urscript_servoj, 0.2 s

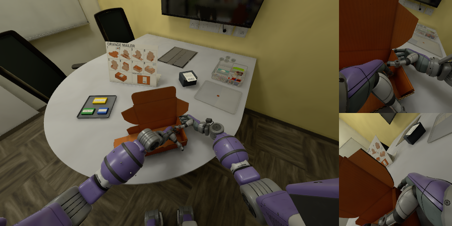R joints 27 17 -9 72 95 -46 5, 492 -85 808, 2 98 -19, 96 -8 -27, 56, tips 27 -4 123, 15 91 126, 6 43 74, -10 40 66. L joints 34 19 -51 99 25 -51 71, 391 -91 795, -21 -68 -70, -96 0 29, 72, tips 15 15 122, 14 -102 125, 6 -44 74, -10 -40 66. Torso joints 479. Base. Head -6 52. Camera 135 -8 1362, 61 -6 -79, -11 -99 0
servoj([0.4626, 0.2911, -0.1616, 1.2538, 1.6594, -0.8025, 0.0878]) # right
rq_move(107) # right
set_thumb([0.027, -0.004, 0.123]) # right
set_index([0.015, 0.091, 0.126]) # right
set_middle([0.006, 0.043, 0.074]) # right
set_ring([-0.010, 0.040, 0.066]) # right
servoj([0.6012, 0.3233, -0.8897, 1.7311, 0.4330, -0.8970, 1.2420]) # left
rq_move(63) # left
set_thumb([0.015, 0.015, 0.122]) # left
set_index([0.014, -0.102, 0.125]) # left
set_middle([0.006, -0.044, 0.074]) # left
set_ring([-0.010, -0.040, 0.066]) # left
set_torso([0.479])
set_base([0.000, 0.000, 0.0000])
set_head([-0.1052, 0.9077])

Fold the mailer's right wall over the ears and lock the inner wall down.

servoj([0.4707, 0.2786, -0.1665, 1.2163, 1.6444, -0.7930, -0.0228]) # right
rq_move(145) # right
set_thumb([0.012, 0.003, 0.124]) # right
set_middle([0.005, 0.044, 0.076]) # right
set_ring([-0.010, 0.040, 0.067]) # right
servoj([0.6134, 0.3215, -0.8944, 1.7231, 0.4476, -0.8911, 1.2282]) # left
rq_move(66) # left
set_thumb([0.015, 0.012, 0.122]) # left
set_index([0.017, -0.103, 0.124]) # left
set_middle([0.006, -0.044, 0.073]) # left
set_ring([-0.010, -0.040, 0.065]) # left
set_torso([0.478])
set_base([0.000, 0.000, 0.0002])
set_head([-0.1052, 0.9064])
